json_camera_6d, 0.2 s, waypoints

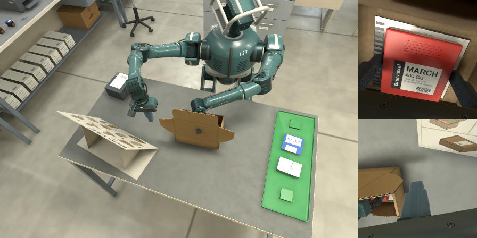R -131 -2 1056, 22 63 75, -96 2 27, 0. L 108 59 1189, 10 55 83, -96 -18 23, 110. Base. Camera 1059, -9 -55 -83
{"right": {"position": [-0.131, -0.002, 1.056], "rotation": [-0.157, 0.780, -0.605, -0.962, 0.018, 0.273], "gripper": 0.000}, "left": {"position": [0.108, 0.059, 1.189], "rotation": [-0.274, 0.814, -0.512, -0.957, -0.176, 0.232], "gripper": 0.110}, "base": [0.000, 0.000, 0.000]}

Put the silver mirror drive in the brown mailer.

{"right": {"position": [-0.131, -0.003, 1.057], "rotation": [-0.157, 0.780, -0.606, -0.962, 0.018, 0.273], "gripper": 0.000}, "left": {"position": [0.106, 0.048, 1.172], "rotation": [-0.274, 0.813, -0.514, -0.957, -0.176, 0.231], "gripper": 0.110}, "base": [0.000, 0.000, 0.000]}
